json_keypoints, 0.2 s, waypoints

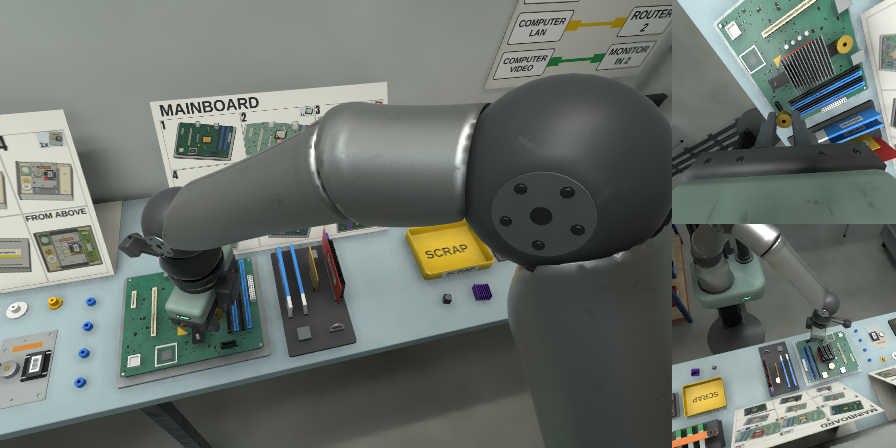R 436 332 99, 0 0 -100, 91 -42 0, 21. Base. Camera 135 258 668, 60 -20 -78, -24 -97 6
{"arm": {"points": [436.6, 332.7, 218.5, 417.7, 341.1, 98.6, 454.7, 323.9, 98.5]}, "base": [0.0, 0.0, 0.000]}

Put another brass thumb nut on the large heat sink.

{"arm": {"points": [438.9, 363.5, 211.4, 422.6, 369.1, 91.3, 455.5, 357.9, 91.4]}, "base": [-0.1, 0.0, 0.000]}
